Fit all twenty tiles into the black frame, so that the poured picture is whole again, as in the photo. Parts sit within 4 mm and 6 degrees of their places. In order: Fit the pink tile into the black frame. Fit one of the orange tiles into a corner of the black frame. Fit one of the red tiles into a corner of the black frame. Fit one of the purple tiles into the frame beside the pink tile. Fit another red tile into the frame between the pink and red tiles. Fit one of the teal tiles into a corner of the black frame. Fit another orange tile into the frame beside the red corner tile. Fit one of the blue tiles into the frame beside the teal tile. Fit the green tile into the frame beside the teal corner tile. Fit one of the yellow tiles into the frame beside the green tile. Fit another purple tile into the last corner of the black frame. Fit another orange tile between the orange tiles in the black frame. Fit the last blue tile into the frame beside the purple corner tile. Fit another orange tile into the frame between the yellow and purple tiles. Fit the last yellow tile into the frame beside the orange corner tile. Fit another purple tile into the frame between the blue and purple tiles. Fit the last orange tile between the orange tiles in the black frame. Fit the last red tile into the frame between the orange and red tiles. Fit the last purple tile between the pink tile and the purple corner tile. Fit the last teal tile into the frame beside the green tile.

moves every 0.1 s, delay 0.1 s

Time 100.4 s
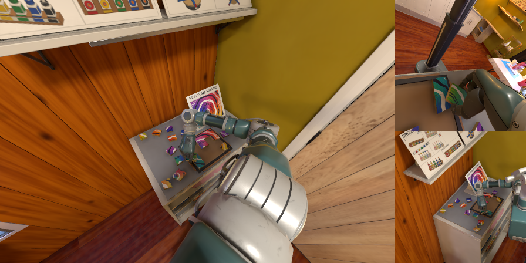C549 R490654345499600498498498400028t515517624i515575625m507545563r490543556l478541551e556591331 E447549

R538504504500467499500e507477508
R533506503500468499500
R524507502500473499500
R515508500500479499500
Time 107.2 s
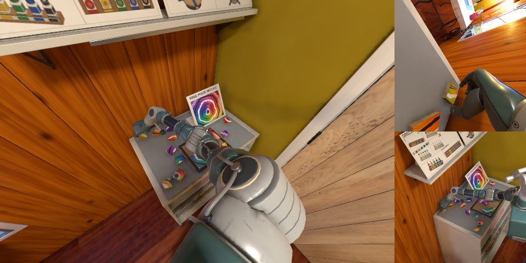C549 R407662388470587539419499441034t515513624i515580625m507543574r490540566l479539559e497605330 E447549

R500508498501501501500
R501504499
hold
hold
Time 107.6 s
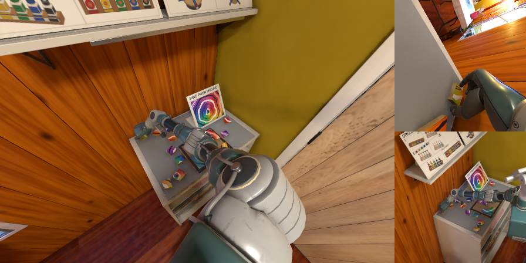C549 R407665388469586540419498441033t515513624i515580625m507543574r490540566l479539559e496606329 E447549

Rt500503500i500497500
Rt500505500i500495500
hold
Rt500504500i500495500
Rt500504500i500495500
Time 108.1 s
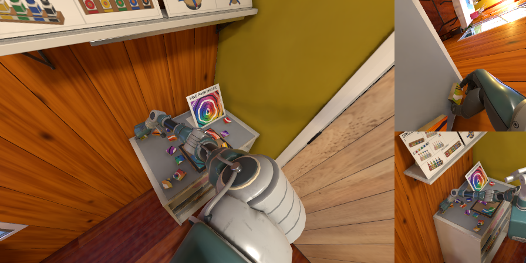C549 R407665388469586540419498441027t515518624i515576625m507543574r490540566l479539559e496606329 E447549

Rt500504500
Rt500502500i501498500
Rt500506499i501494499m500500498r500500498l500500498
R501498498t500508498i501492498m500500497r500500497
R501492499t500510498i500490498m500500497l500500497
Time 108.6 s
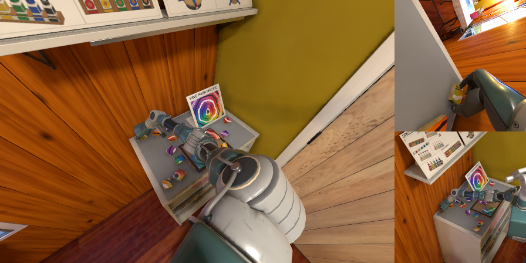C549 R407665388469586540419498441024t515519625i515573625m507543573r490541565l479539559e496606329 E447549

R502486499500501500500m500500497r500500497
R506479498500505500500m500500497r500500497l501500498
R512478494500510500500t501509499m500500497l501501498
R526481489500516500500m500500497r500500497l501501498
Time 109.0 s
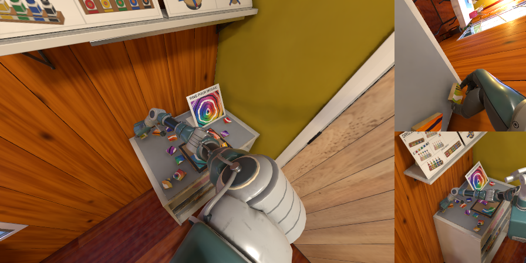C549 R408659388471586542416498445024t515519624i514573625m507543569r490540562l479539556e504607330 E447549

R541486484500520500500
R552492481500522500500m500500497r500500497l500500498
R557496479499522501500
R558499478499523501500t500509499m500500497r499501497l500500498
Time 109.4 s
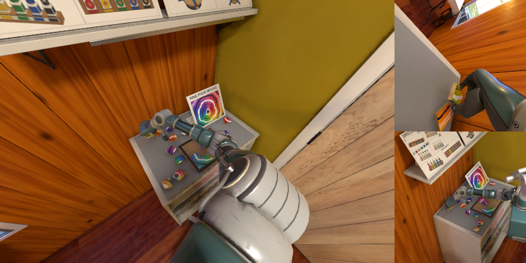C549 R426654382484586548404499471024t515519624i514573625m507543566r491540559l479540553e530612326 E447549

R558500479500523500500e553508472
R558500480500523500500e546510466
R558500480500523500500i502492499m500501499r500501499l500501499e542511461
R559500480500524499500e538511458
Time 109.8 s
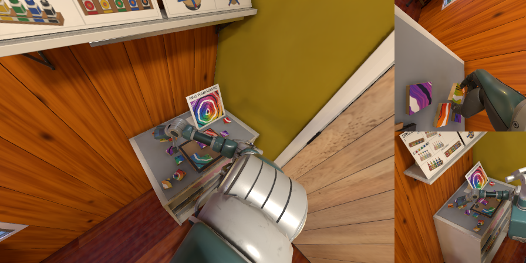C549 R450654374499586551400497502024t515519625i514573625m507543564r490541557l479541552e551615313 E447549

R559501480500524499500e533510454
R559501481500524499500i501491499m500501499r500502499e529509451
R560501481500524499500e525508448
R560501481500524499500e521506446
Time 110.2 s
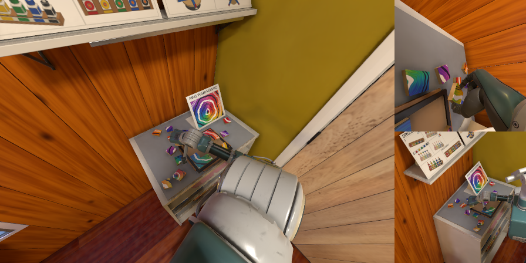C549 R475654367515586549406497534024t515520625i515573625m507545563r490543556l478541551e563619294 E447549

R560501481499523499500e517504446
R560502481499523499500e513502446
R558503482500524499500e509500447
R552505483500523499500e503500453
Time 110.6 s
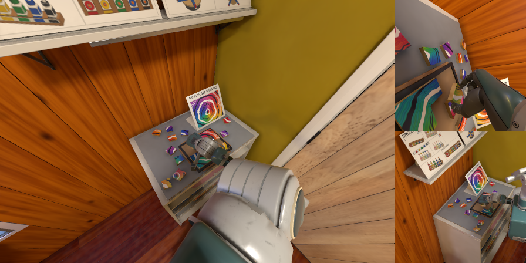C549 R500654359529586541422497562025t515520625i515573626m507545562r490543556l478541551e570619272 E447549

R543508486499520499500e497502460
R529512490499516499500e491506471
R516513494500512499500e488507482
R506509497500507499500
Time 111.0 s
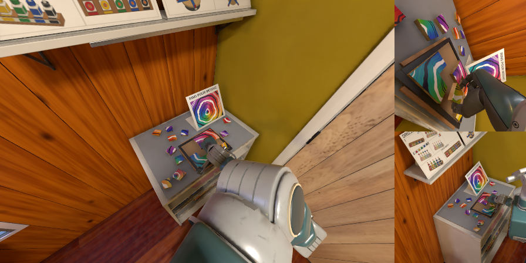C549 R516658355539586532440497580025t515520625i515573626m507545562r490543556l478541551e567621259 E447549

hold
R499501499
hold
hold
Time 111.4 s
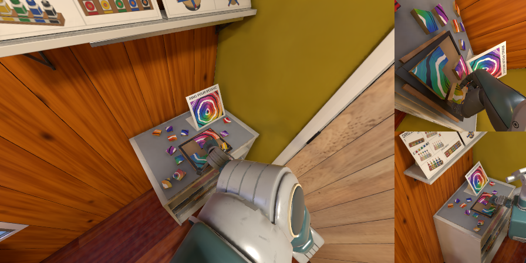C549 R517659354541586530444498583025t515520625i515573626m507545562r490543556l478541551e566621258 E447549

hold
R499500500
R498500500
hold
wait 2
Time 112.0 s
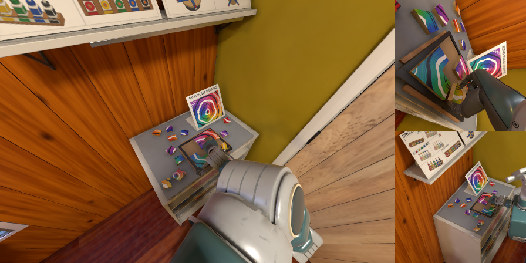C549 R517659354541586530444498583025t515520625i515573626m507545562r490543556l478541551e566622258 E447549

R500501499
R500502499500501500500
R500503499
R499504499
R499505500
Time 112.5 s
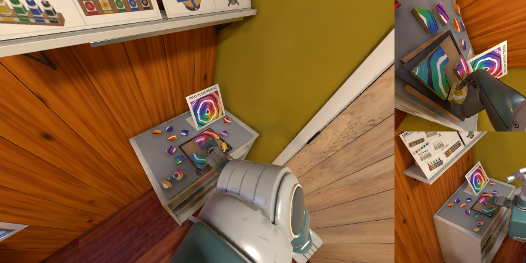C549 R517661354541586530444498583025t515520625i515573626m507545562r490543556l478541551e566622258 E447549

R499505500
R499505499
R499506499
R500505498
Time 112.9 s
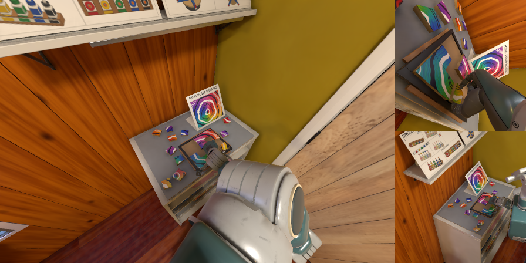C549 R517663354541586530444498583025t515520625i515573626m507545562r490543556l478541551e565622257 E447549

R500503496
R499501496
Rt503509498
hold
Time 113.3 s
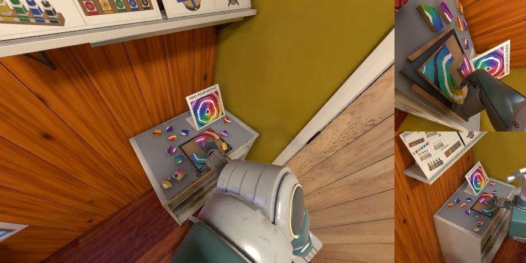C549 R517664353541586530444498583024t514520624i515573626m507545562r490543556l478541551e565622256 E447549

hold
Rt501504500i500495499
Rt499500500i500500501
Rt499499500i500501500
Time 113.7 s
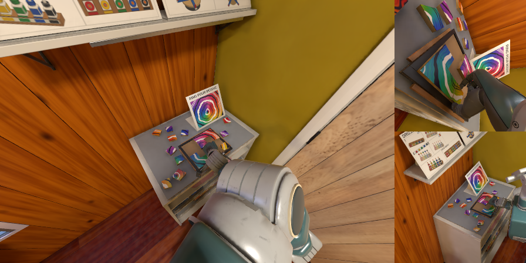C549 R517664353541586530444498583025t514519624i515574626m507545562r490543556l478541551e565622256 E447549

R500500499t500498500i500502500
Rt500497500i500502499
Rt500497500i500503499
Rt500495500i500503500
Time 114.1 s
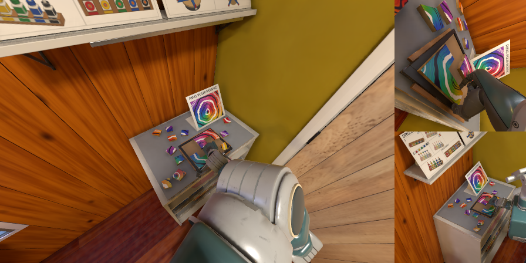C549 R517664353541586530444498583029t513517624i515577625m507545562r490543556l478541551e565622256 E447549

hold
Rt501499500m500499505r500498504l500500503
Rm500498507l500499503
Rm500499509r500498507l501498506
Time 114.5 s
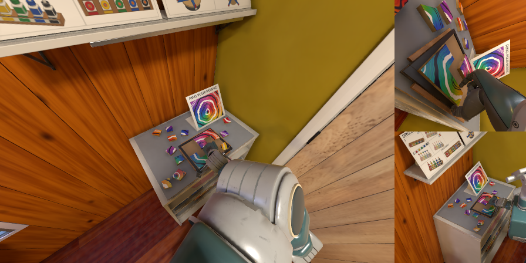C549 R517664353541586530444498583032t514514624i515579626m507544566r490542559l478541553e565622256 E447549

Rr500500504l500499503
R499496499t501500500m500500505r500500504l500500503
R499490499l500500502
R501484503500501501500r500500502
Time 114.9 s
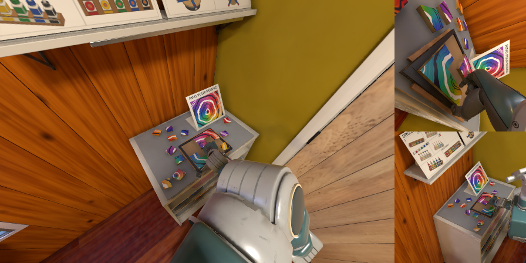C549 R517662353541586530444498583032t515515624i515579626m507543573r490541564l478540557e565622256 E447549

R504481508498501504500r500500502
R510483518495502507500l500500501
R517487531493502510500r500499501
R523492542492502512500r500499501
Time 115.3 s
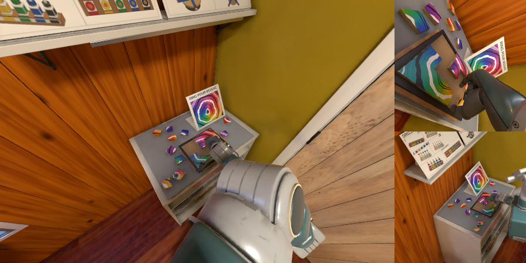C549 R521656360534591524447498585032t515515624i515579626m507543574r490541565l478540559e570619265 E447549

R527496548492502513500l501499501
R528498551492502513500
R528500551493502513500
R527502547493502513500
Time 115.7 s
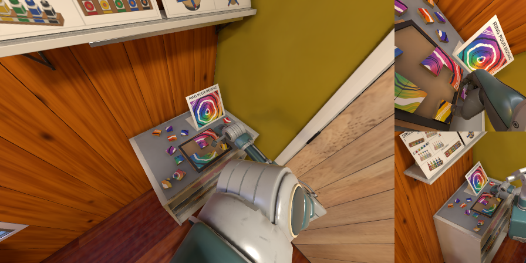C549 R532655381517598512449498586032t515515624i515579626m507543574r490540566l479539560e575613282 E447549

R523506540493502513500
R517508530495502511500
R510511518496502508500
R505509508498501505500
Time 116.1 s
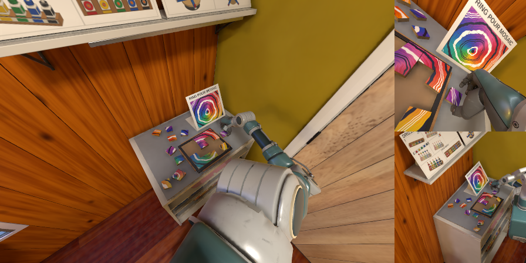C549 R539659393501600503452498588032t515515624i515579626m507543574r490540566l479539560e575609292 E447549

hold
hold
hold
R499500499
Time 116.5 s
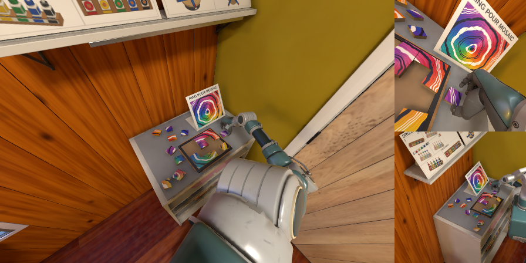C549 R539660394499600502452497588032t515515624i515579626m507543574r490540566l479539560e574609293 E447549

R499501499
R499507499
R499512499
R499513499499501500500
R499509499
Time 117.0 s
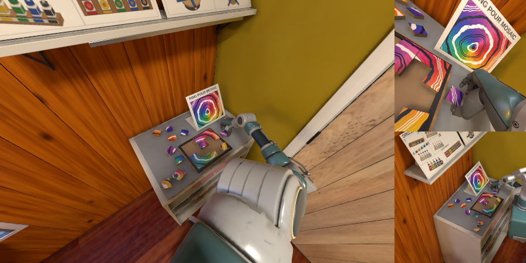C549 R539663394499600502452498588032t515515624i515579626m507543574r490540566l479539560e574610293 E447549

R500505499500500500500
hold
hold
R499499499
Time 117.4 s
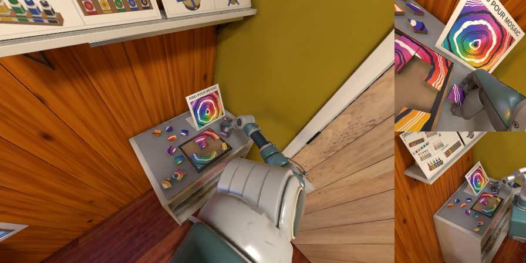C549 R539665394499600502453498588032t515515624i515579626m507543574r490540566l479539560e573611293 E447549

Rt500503500i500497500
Rt500505500i500495500
Ri500494500
Rt500504500i500494500
Rt500504500i500494500
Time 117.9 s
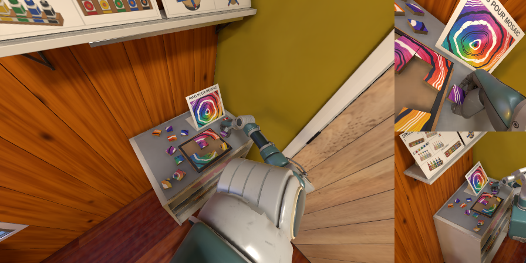C549 R539665394499600502453498588024t515519624i515573626m507543574r490540566l479539560e573611293 E447549

Rt499500500i500498499
Rt500505500i501494499m500500499r500500499l500500499
Rt500508499i501491498m500500497r500500497l500500497
R499498499t501509499l501500497
R500493498t501510498i501491498m500500497r500500497
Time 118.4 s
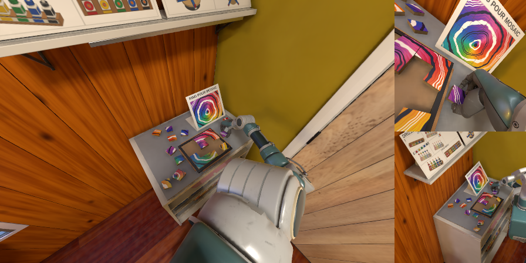C549 R539665394499600502453498588023t515519625i515572625m507543572r490540564l479539558e573611293 E447549

R500486498500501500500m500500497r500500497l501501497
R496480496500508500500m500500497
R488477494500515500500t501509499m500500497r500500497
R472481487500523500500m500500497r500500497l500500498
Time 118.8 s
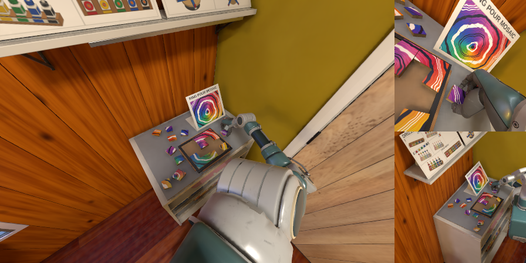C549 R538659393499600502459498591023t515520624i515572625m507543568r491540561l480540555e573611291 E447549

R456486481500529500500
R444493476500532500500m500500497r499501497l500500498
R438497474500533500500
R436500473500534500500
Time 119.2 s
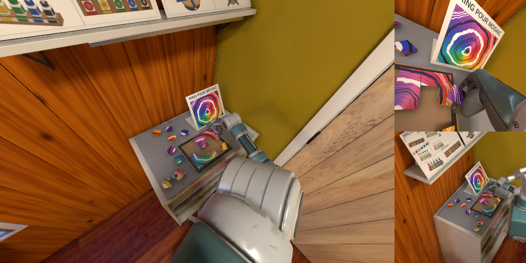C549 R520655386499600502499498600023t515520625i515571625m507543565r490540558l479540553e558624288 E447549

R436500473500534499500m500501498r500501499l500501499
R436500473500534499500
R437501473500533500500
R444504475499531500500i501491499m500501500r500501499l500501499
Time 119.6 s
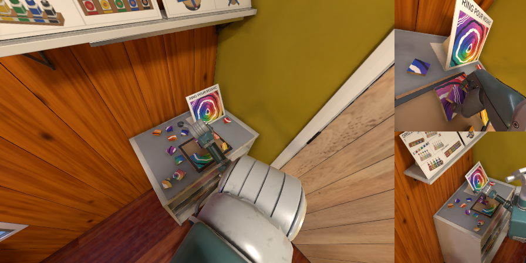C549 R495655375500600503546497589023t515520625i515571625m507544563r490541557l479541551e529634288 E447549

R453506479499528500500
R468509485499523499500
R481511491500517499500e472498502
R492508495500509500500
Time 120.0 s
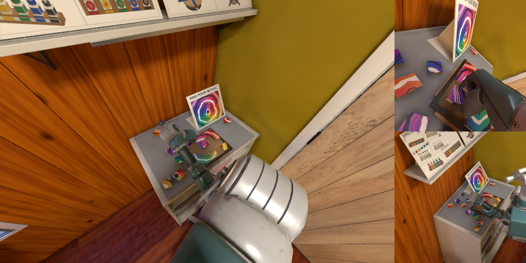C549 R479658367502600502575498566024t515520625i515571626m507545563r490542556l478542551e510635288 E447549

hold
hold
hold
hold
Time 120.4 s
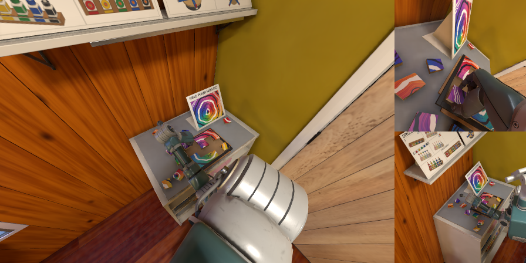C549 R478659367501600502578498562024t515520625i515571626m507545563r490542556l478542551e508635288 E447549

hold
hold
R501499498
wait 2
R500500499
hold
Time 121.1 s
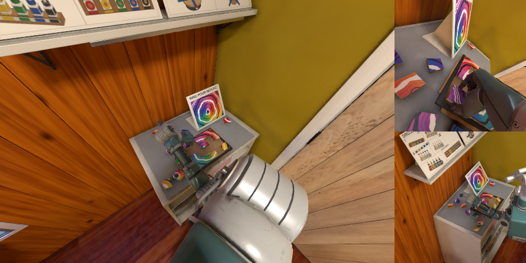C549 R478659367501600502578498562024t515520625i515571626m507545563r490542556l478542551e509635287 E447549

R501500499
R502500499499501501500
R502502499
R501504499499500501500
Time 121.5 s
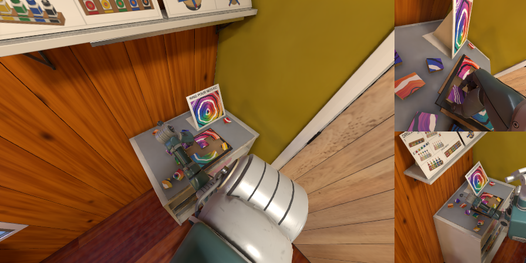C549 R478660367501600501579499562024t515520625i515571626m507545563r490542556l478542551e508635287 E447549

R500505498
R500505498
R500505499
R500505499
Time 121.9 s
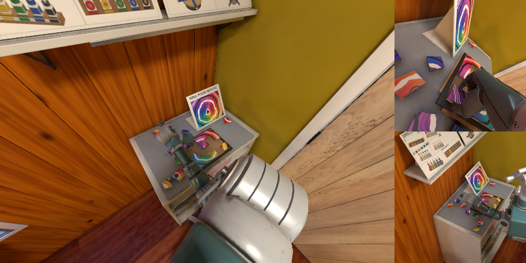C549 R478662367500600500578500562024t515520625i515571626m507545563r490542556l478542551e509635287 E447549

R499504499
R497502499
R497500499
R498500499
